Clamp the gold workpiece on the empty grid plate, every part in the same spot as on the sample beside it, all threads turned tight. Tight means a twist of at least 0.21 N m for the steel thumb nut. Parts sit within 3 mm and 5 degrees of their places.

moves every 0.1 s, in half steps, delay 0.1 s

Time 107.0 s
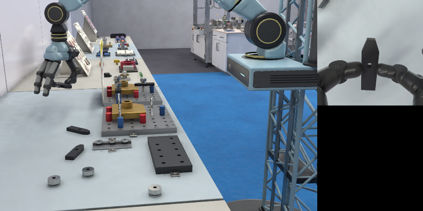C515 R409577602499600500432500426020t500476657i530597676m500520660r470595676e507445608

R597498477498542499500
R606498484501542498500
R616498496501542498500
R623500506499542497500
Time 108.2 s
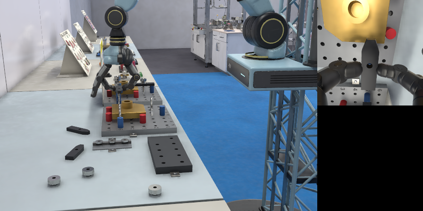C515 R462582600499600500401499487020t500476657i530597676m500520660r470595676e534421598

hold
hold
R497502501499502497500
R496504503
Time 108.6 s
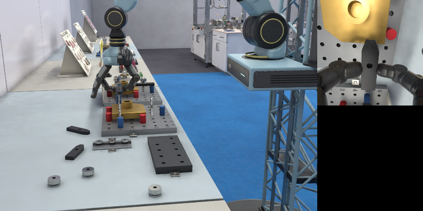C515 R462582600499600500401499487020t500476657i530597676m500520660r470595676e534421598

R496508503
R500512500500502500500
R501522498
R500532500
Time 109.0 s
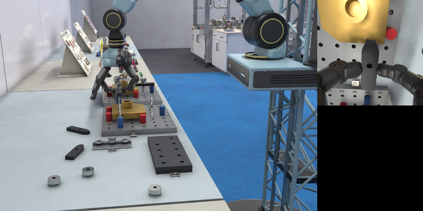C515 R462584600501600500401501489020t500476657i530597676m500520660r470595676e532422599

R500536500
R500532500
R500520500
hold
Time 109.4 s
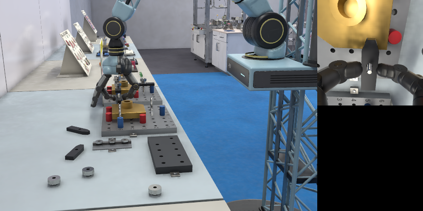C515 R462591600501600500401501489020t500476657i530597676m500520660r470595676e527426598

hold
hold
R500500500t500505498i500499500m500491496
Rt500502499m500497499
